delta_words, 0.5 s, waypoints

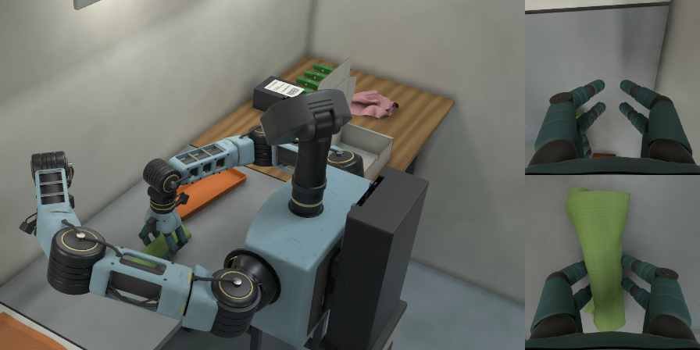R -163 1147 1302, 0 100 0, 84 0 -54, 25, tips 19 -22 130, 19 19 130, -19 20 129, -19 -21 130. L -381 1060 1188, 0 100 0, -84 0 55, 20, tips 19 18 131, 19 -18 131, -19 -18 131, -19 18 131. Base. Camera 1162, 4 57 82, 100 -7 0

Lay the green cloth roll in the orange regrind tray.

R left 1 down 8 away 1 tipaway 0 close 25t500527488i500462477m500461477r500539477 L left 1 down 1 away 1 tipaway 0 close 1t500500500i500500500m500500500r500500500 B500500500
